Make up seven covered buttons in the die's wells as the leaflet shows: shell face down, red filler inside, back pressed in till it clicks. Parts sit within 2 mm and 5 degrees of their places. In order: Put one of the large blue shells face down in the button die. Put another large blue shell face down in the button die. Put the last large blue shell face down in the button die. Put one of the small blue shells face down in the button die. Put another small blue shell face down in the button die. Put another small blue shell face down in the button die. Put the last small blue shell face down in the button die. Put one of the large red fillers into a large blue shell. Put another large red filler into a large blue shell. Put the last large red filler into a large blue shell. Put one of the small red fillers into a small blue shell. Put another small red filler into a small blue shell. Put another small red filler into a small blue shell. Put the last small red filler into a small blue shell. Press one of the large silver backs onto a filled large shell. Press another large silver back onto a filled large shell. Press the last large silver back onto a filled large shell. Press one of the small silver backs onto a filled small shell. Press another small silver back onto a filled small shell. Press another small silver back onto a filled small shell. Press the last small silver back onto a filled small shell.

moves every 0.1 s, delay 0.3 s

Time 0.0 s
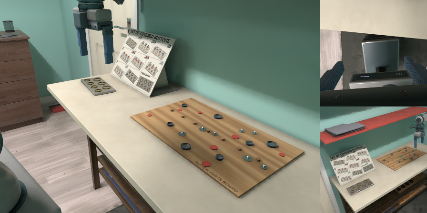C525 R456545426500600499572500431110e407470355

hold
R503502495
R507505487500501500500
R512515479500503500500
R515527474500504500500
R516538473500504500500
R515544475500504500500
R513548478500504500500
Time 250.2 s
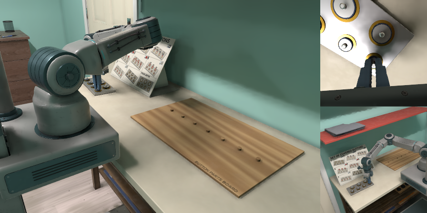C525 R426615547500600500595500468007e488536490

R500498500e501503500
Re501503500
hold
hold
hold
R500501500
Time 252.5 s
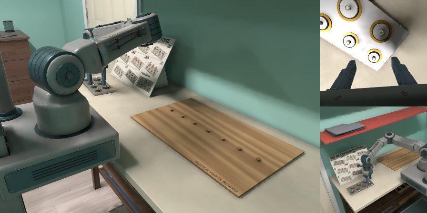C525 R426608547500600500595500468064e489533489

R486471522
R483485526
R485496523
R489500517
R494500510
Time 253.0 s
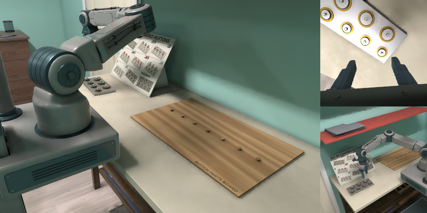C525 R421590555500600500595500468064e483525491

hold
hold
hold
hold
hold
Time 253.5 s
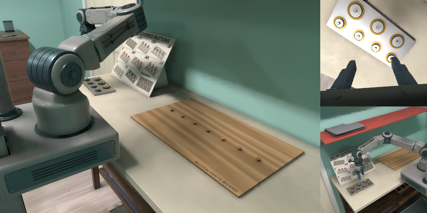C525 R417590561500600500595500468064e475526496

hold
hold
hold
hold
hold
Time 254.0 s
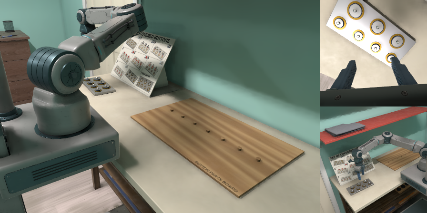C525 R417590561500600500595500468064e475526496

hold
hold
hold
hold
hold
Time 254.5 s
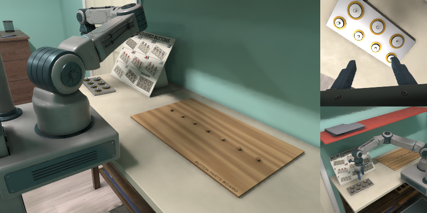C525 R417590561500600500595500468064e475526496

done
